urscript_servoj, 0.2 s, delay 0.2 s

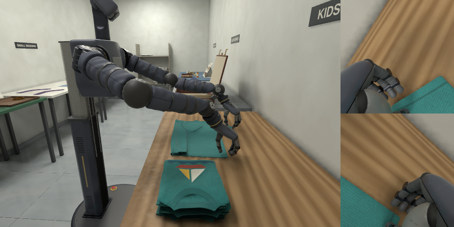R joints 69 38 -91 78 48 -49 55, 651 -217 29, -5 0 -100, 100 1 -5, 26, tips 15 26 124, 21 67 125, 4 67 125, -12 68 121, -27 70 109. L joints 62 6 -47 31 56 -51 -22, 736 108 30, -4 2 -100, -83 56 5, 26, tips 15 -26 125, 21 -67 126, 4 -67 126, -13 -68 121, -28 -70 110. Torso joints 722. Base. Camera 486 -1009 443, -10 95 -29, 100 9 -2
servoj([1.2028, 0.6714, -1.5868, 1.3590, 0.8293, -0.8631, 0.9629]) # right
rq_move(186) # right
set_thumb([0.015, 0.026, 0.124]) # right
set_index([0.021, 0.067, 0.125]) # right
set_middle([0.004, 0.067, 0.125]) # right
set_ring([-0.012, 0.068, 0.121]) # right
set_little([-0.027, 0.070, 0.109]) # right
servoj([1.0789, 0.1108, -0.8163, 0.5429, 0.9711, -0.8968, -0.3926]) # left
rq_move(186) # left
set_thumb([0.015, -0.026, 0.125]) # left
set_index([0.021, -0.067, 0.126]) # left
set_middle([0.004, -0.067, 0.126]) # left
set_ring([-0.013, -0.068, 0.121]) # left
set_little([-0.028, -0.070, 0.110]) # left
set_torso([0.722])
set_base([0.000, 0.000, 0.0000])

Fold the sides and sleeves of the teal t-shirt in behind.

servoj([1.1786, 0.6579, -1.5869, 1.3307, 0.8112, -0.8395, 0.9675]) # right
set_middle([0.004, 0.067, 0.126]) # right
servoj([1.0864, 0.0769, -0.8034, 0.4517, 0.9881, -0.8543, -0.4519]) # left
set_index([0.021, -0.068, 0.126]) # left
set_middle([0.004, -0.068, 0.126]) # left
set_base([0.000, 0.000, 0.0001])
